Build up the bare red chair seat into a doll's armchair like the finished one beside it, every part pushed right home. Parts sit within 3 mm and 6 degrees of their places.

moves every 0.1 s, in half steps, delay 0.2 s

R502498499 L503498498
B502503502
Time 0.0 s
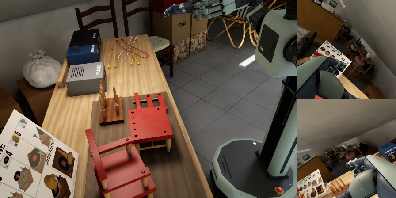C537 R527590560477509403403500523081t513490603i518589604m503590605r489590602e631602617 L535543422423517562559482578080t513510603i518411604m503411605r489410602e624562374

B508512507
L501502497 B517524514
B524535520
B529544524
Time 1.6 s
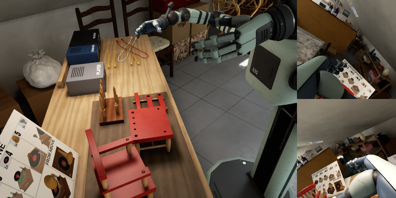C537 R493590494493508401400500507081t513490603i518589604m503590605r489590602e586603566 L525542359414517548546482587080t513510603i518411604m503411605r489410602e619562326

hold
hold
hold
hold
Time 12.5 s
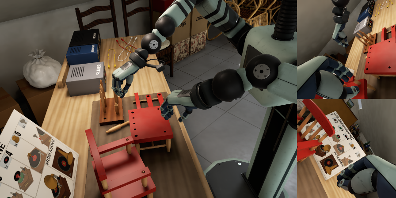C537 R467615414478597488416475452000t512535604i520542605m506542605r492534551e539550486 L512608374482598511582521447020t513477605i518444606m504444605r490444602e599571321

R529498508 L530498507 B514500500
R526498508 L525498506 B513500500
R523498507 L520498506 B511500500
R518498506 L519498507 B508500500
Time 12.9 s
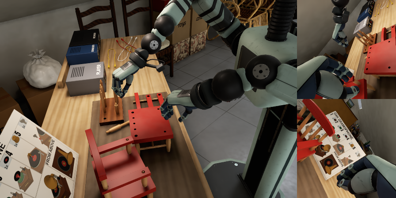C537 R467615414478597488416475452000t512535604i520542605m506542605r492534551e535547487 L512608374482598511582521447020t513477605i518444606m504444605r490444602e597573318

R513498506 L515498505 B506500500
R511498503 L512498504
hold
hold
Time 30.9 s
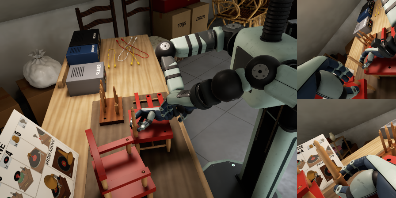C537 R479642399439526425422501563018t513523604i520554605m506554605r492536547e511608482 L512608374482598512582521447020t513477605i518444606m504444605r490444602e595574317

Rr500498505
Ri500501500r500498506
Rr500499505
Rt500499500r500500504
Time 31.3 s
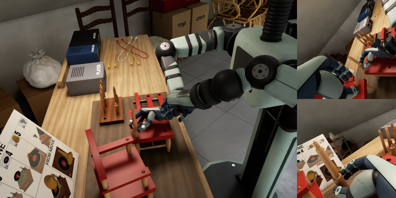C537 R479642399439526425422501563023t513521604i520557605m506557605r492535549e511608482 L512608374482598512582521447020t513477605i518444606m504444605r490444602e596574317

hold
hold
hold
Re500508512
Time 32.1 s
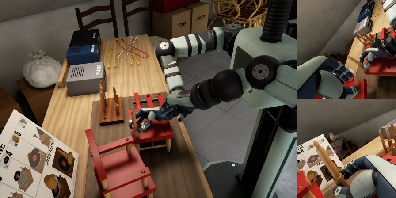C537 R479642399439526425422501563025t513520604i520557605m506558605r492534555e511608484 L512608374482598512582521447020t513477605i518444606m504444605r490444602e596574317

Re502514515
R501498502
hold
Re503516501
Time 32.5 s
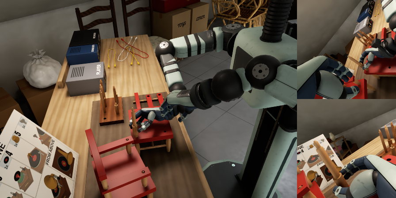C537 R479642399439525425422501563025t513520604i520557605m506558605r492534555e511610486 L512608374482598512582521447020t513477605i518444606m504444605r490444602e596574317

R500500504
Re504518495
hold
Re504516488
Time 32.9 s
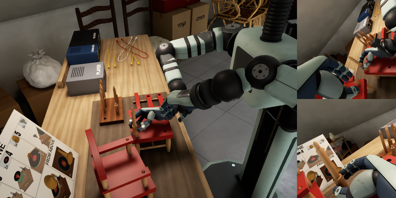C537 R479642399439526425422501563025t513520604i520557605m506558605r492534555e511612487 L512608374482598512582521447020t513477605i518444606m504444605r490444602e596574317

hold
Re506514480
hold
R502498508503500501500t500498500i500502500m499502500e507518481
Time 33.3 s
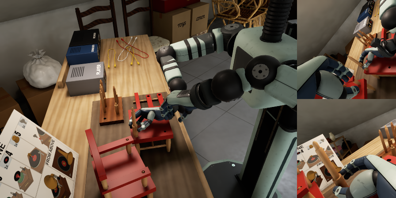C537 R479642399439526425422501563025t513520604i520557605m506558605r492534555e512615485 L512608374482598512582521447020t513477605i518444606m504444605r490444602e596574317

R508490532507498500500t500495500i500506500m499506500e509532515
R515484559513496499500t500495500e510546555
R506478578525492499500m500504500e510538581
R492476582532488499500e508520582
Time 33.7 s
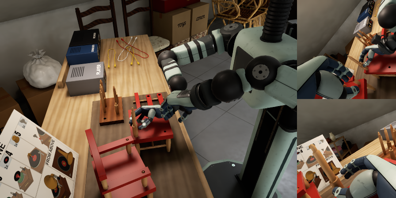C537 R480641403440528425421499562031t513518604i520561605m505561605r492534555e513620484 L512608373482598512582521447020t513477605i518444606m504444605r490444602e596574317

R479478576537484499500e507498573
R475482567537484499500e505480561
R472482562537486499500e496450559
R471482560537486499500e493418565
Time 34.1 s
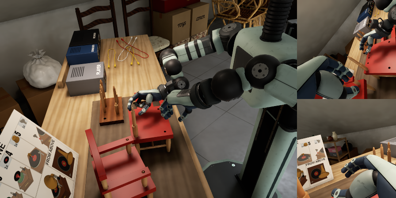C537 R478638419448547428416487553036t513515604i520563605m505564605r492534555e516625501 L512608374482598511582521447020t513477605i518444606m504444605r490444602e595574317

R470484558538486497500e497412568
R470484558538486497500e507430564
R471484556536484497500e517450558
R469486557536484497500e520462551
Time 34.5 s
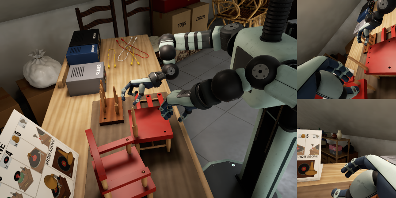C537 R471635432456566439411476538036t513515604i520563605m505564605r492534555e515612514 L512608374482598512582521447020t513477605i518444606m504444605r490444602e596574317

R467486558536486497500e518470541
R467486558537486499500
R469486557538486497500
R469488557538484497500
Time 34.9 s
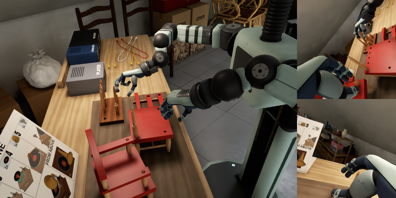C537 R464633444463581454407470521036t513515604i520563605m505564605r492534555e519603525 L512608374482598512582521447020t513477605i518444606m504444605r490444602e596574317

R469490557537484499500
R469492557537486499500
R470494554536486497500
R470500551536486497500e501494502
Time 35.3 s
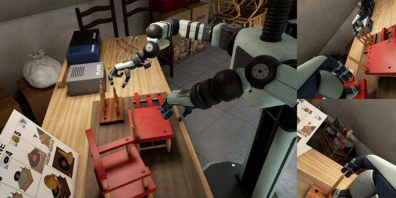C537 R457631457468591474405468502036t513515604i520563605m505564605r492534555e522597531 L512608374482598512582521447020t513477605i518444606m504444605r490444602e596574317

R477508542529490498500
R484514531521492499500
R492510517
hold
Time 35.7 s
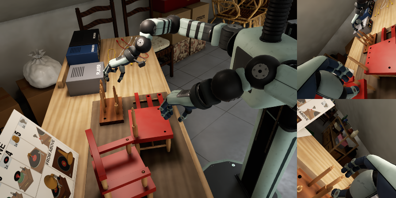C537 R451633467472596493405471487036t513515604i520563605m505564605r492534555e523595532 L512608374482598512582521447020t513477605i518444606m504444605r490444602e596575317

hold
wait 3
R503500498
hold
hold
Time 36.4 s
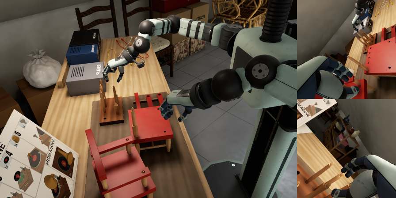C537 R450634468472596495405471485036t513515604i520563605m505564605r492534555e523595532 L512608374482598512582521447020t513477605i518444606m504444605r490444602e596575317

hold
R500498500 L500498500
R496498500 L497498499 B498500500
R493498500 L493500500 B495500500
R489498497 L488500500 B492500500
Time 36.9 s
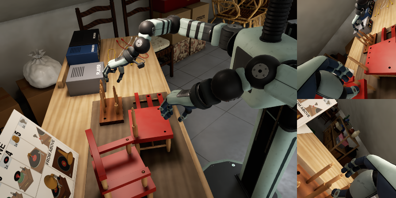C537 R450634468472596495405471485036t513515604i520563605m505564605r492534555e523595532 L511608374482598512582521447020t513477605i518444606m504444605r490444602e596574317

R486496497 L487498498 B490500500
R482498497 L482498497 B488500500
R476498496 L476498496 B487500500
R474498495 L474498495 B486500500
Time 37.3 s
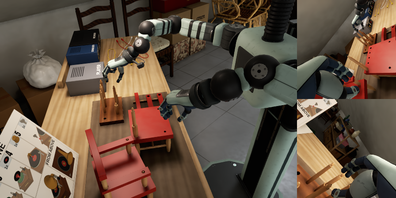C537 R450634468472596495405471485036t513515604i520563605m505564605r492534555e525595531 L511608374482598511582521447020t513477605i518444606m504444605r490444602e597574318

R471498495 L471500495 B485500500
R472498496 L472500496 B484500500
R474498495 L474498495 B484500500
R475500497 L475498497 B485500500
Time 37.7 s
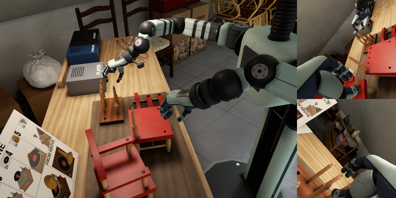C537 R450634468472596495405471485036t513515604i520563605m505564605r492534555e529595529 L511608374483598511582521447020t513477605i518444606m504444605r490444602e599572320

R476500496 L476498496 B486500500
R476500496500500500500 L476500496 B487500500
R481500495 L479500496 B489500500
R486498497 L485498498 B491500500
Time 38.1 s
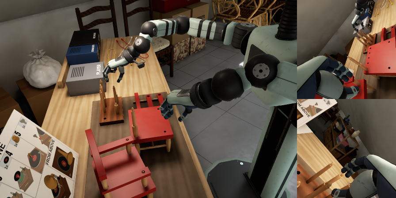C537 R450634468472596495405471485036t513515604i520563605m505564605r492534555e533595527 L512608374482598511582521447020t513477605i518444606m504444605r490444602e601570323

R490498499 L490498499 B493500500
R494500499 L496500500
hold
R500500500
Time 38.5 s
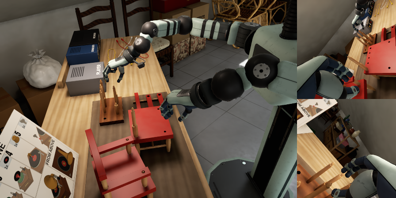C537 R450634468472596495405471484036t513515604i520563605m505564605r492534555e536594525 L512608374482598511582521447020t513477605i518444606m504444605r490444602e602569325

L500498500
hold
hold
R504496502
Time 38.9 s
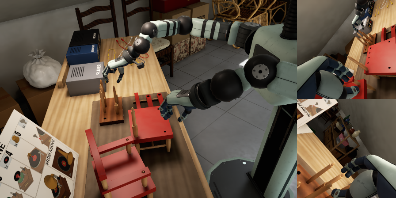C537 R450634468472596495405471484036t513515604i520563605m505564605r492534555e536594524 L511608374482598511582521447020t513477605i518444606m504444605r490444602e602569325

hold
hold
R505522497t500502500i500498500m500498500
R509546495t500505500i500495500m500495500
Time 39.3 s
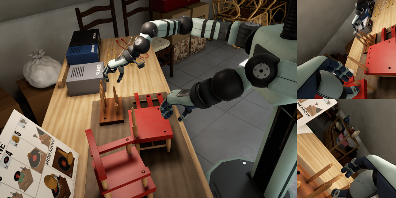C537 R450634468472596495405471484036t513515604i520563605m505564605r492534555e536594524 L512608374482598511582521447020t513477605i518444606m504444605r490444602e602569325

R510556496i500495500
R506552499t500504500i500495500m500495500
R504546500t500504500i500495500m500495500
R503538501i500495500m500495500
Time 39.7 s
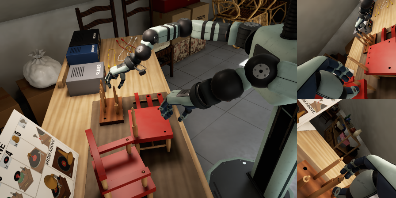C537 R451643467472596495405471484027t513520604i520559605m505559605r492534555e536597525 L512608374482598511582521447020t513477605i518444606m504444605r490444602e602569325

R503524501t500504500i500495500m500495500
Rt500504500i500495500m500495500
Rt500504500i500495500m500495500
Rt500504500i500495500m500495500
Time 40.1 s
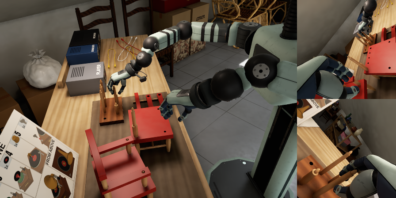C537 R451650467472596495405471484019t513523604i520554605m505554605r492534555e536601526 L512608374482598511582521447020t513477605i518444606m504444605r490444602e602569325

Rt500504500i500494500m500495500
Rt500504500i500494500m500495500
Ri500494500m500495500
Ri499498499m500499499
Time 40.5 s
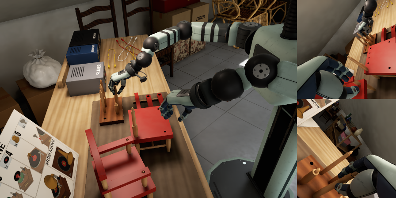C537 R451650467472596495405471484008t513527605i520547606m505548606r492534555e536601526 L512608374482598511582521447020t513477605i518444606m504444605r490444602e602569325

Rt500507498i499497498m500498498r500500499
Rt501509497i498497498m500498498r500500497
R501498502t501507498i500500499m500499499
R503484501t502506498i500500499
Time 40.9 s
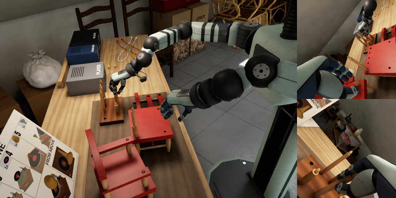C537 R451650467472596495405471484006t512527605i520544606m505546605r492534555e536601526 L512608374482598511582521447020t513477605i518444606m504444605r490444602e602569325

R502468499i500500499r500500498
R502454496i500501499e496490493
R506448491500498500500
R516438473502494499500
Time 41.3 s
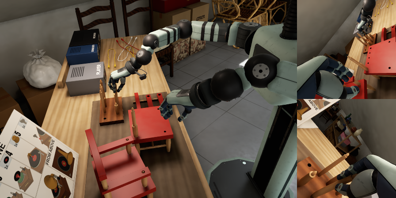C537 R451646467472596495405472484006t512527604i520544606m505547605r492534552e536599525 L512608374482598511582521447020t513477605i518444606m504444605r490444602e602569325

R523426450502490499500
R531426429501488497500
R538436418500486496500
R541444411500484496500e488470446
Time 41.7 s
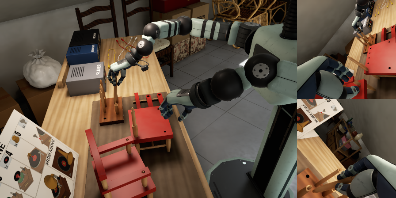C537 R455632460473596495406472479005t512527604i520543606m505547605r492534551e535594522 L512608374482598511582521447020t513477605i518444606m504444605r490444602e602569325

R541450411502482496500e486478438
R542456408502482496500e491472435
R544462404502482496500e495472435
R544470404500482496500e496476432
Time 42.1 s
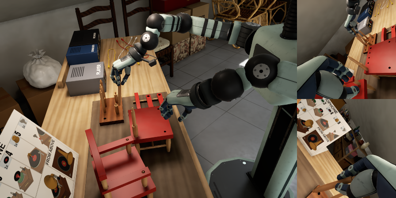C537 R463621440476597492409475468005t512528604i520543606m505547605r492534551e532587512 L512608374482598511582521447020t513477605i518444606m504444605r490444602e602569325

R545478402500482496500e499480430
R544498404502482496500e500496432
R543516410502482496500
R532532433501486497500
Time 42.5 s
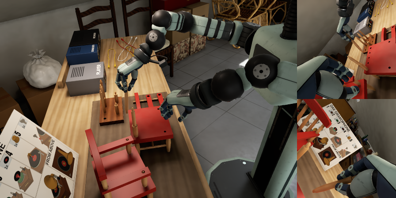C537 R472616419480598490413478456005t512528604i520543606m505547605r492534551e531581497 L512608374482598511582521447020t513477605i518444606m504444605r490444602e602569325

R520538460499492498500
R509526485
hold
R504500502
